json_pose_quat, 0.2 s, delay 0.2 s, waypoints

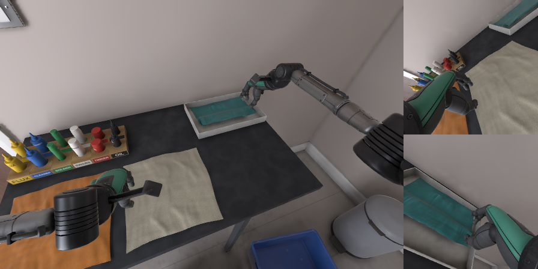R 697 -303 51, 2 8 -100, 98 19 3, 46, tips 14 32 124, 22 102 125, 4 82 125, -10 42 60, -22 40 55. L 351 134 57, 3 -5 -100, -98 -18 -2, 37, tips 15 -32 125, 21 -85 125, 4 -82 126, -10 -40 66, -21 -39 60. Base. Head -9 41. Camera 130 -12 512, 67 -11 -74, -15 -99 2
{"right": {"position": [0.697, -0.303, 0.051], "rotation": [0.018, -0.636, -0.771, -0.034], "gripper": 0.046, "thumb": [0.014, 0.032, 0.124], "index": [0.022, 0.102, 0.125], "middle": [0.004, 0.082, 0.125], "ring": [-0.010, 0.042, 0.060], "little": [-0.022, 0.040, 0.055]}, "left": {"position": [0.351, 0.134, 0.057], "rotation": [0.012, 0.768, -0.640, 0.028], "gripper": 0.037, "thumb": [0.015, -0.032, 0.125], "index": [0.021, -0.085, 0.125], "middle": [0.004, -0.082, 0.126], "ring": [-0.010, -0.040, 0.066], "little": [-0.021, -0.039, 0.060]}, "base": [0.000, 0.000, 0.000], "head": [-0.149, 0.721]}

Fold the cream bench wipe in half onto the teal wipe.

{"right": {"position": [0.693, -0.302, 0.056], "rotation": [0.020, -0.636, -0.771, -0.032], "gripper": 0.045, "index": [0.022, 0.104, 0.125], "little": [-0.021, 0.040, 0.055]}, "left": {"thumb": [0.015, -0.031, 0.125]}, "head": [-0.151, 0.720]}
